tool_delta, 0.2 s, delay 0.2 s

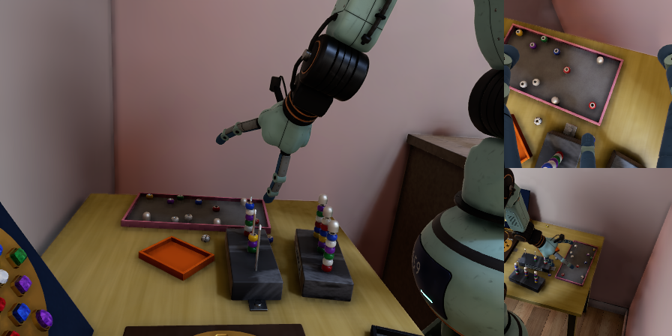R 31 189 690, -34 72 61, 92 40 3, 142, tips 0 -82 147, 71 41 146, -71 41 146. Base. Camera 1150, 3 29 96, 100 -9 0

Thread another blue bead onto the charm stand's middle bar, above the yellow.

R495503493492488503473t500515500i483490501m518490501 B500500500
